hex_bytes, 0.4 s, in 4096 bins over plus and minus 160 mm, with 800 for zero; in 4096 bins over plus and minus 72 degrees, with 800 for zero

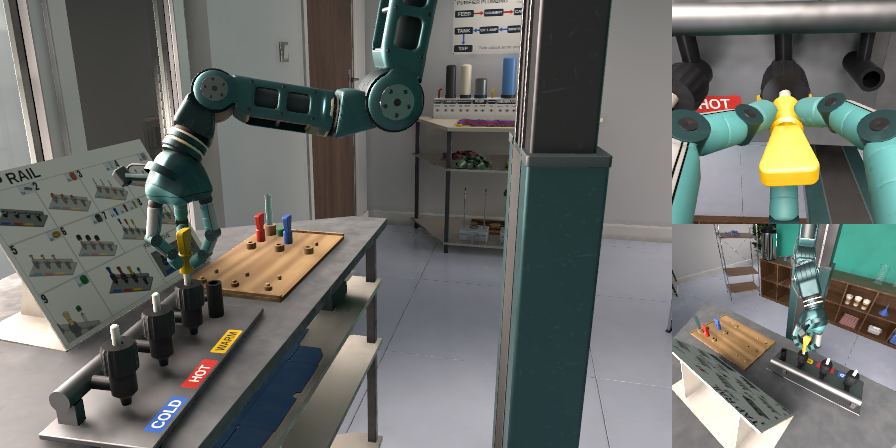R -232 292 818, -2 100 2, 69 0 73, 13, tips 0 -14 151, 14 8 152, -12 7 152. Base. Camera 439, -1 29 96, 100 3 0

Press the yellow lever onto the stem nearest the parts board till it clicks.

7F27F480F800800800E7C800800800800800800800800800800800800
